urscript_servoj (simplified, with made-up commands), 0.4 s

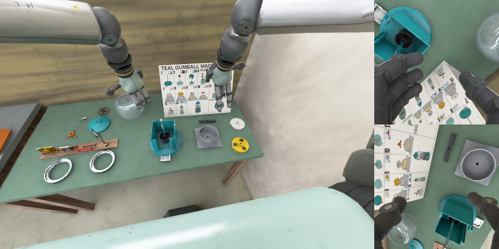R joints 125 40 -119 109 -67 5 -37, 590 -207 336, 34 2 -94, -91 -25 -34, 78, tips 0 -49 145, 23 102 129, 0 47 147, -23 102 129. L joints 123 18 -127 90 -59 25 14, 612 118 301, 12 -4 -99, 84 54 9, 46, tips 0 39 145, 23 -25 147, 0 -25 147, -23 -26 147. Torso joints 727. Base. Camera 126 -13 726, 59 -10 -80, -17 -99 0
right: servoj([2.1857, 0.6932, -2.0767, 1.9079, -1.1682, 0.0888, -0.6402])
right: rq_move(97)
right: set_thumb([0.000, -0.049, 0.145])
right: set_index([0.023, 0.102, 0.129])
right: set_middle([0.000, 0.047, 0.147])
right: set_ring([-0.023, 0.102, 0.129])
left: servoj([2.1417, 0.3147, -2.2239, 1.5667, -1.0284, 0.4350, 0.2365])
left: rq_move(161)
left: set_thumb([0.000, 0.039, 0.145])
left: set_index([0.023, -0.025, 0.147])
left: set_middle([0.000, -0.025, 0.147])
left: set_ring([-0.023, -0.026, 0.147])
set_torso([0.727])
set_base([0.000, 0.000, 0.0000])

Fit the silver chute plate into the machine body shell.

right: rq_move(96)
right: set_thumb([0.000, -0.048, 0.145])
right: set_middle([0.000, 0.048, 0.147])
left: servoj([2.1432, 0.3110, -2.2260, 1.5640, -1.0308, 0.4379, 0.2293])
left: rq_move(194)
left: set_thumb([0.000, 0.024, 0.142])
left: set_index([0.023, -0.018, 0.145])
left: set_middle([0.000, -0.018, 0.145])
left: set_ring([-0.023, -0.018, 0.145])
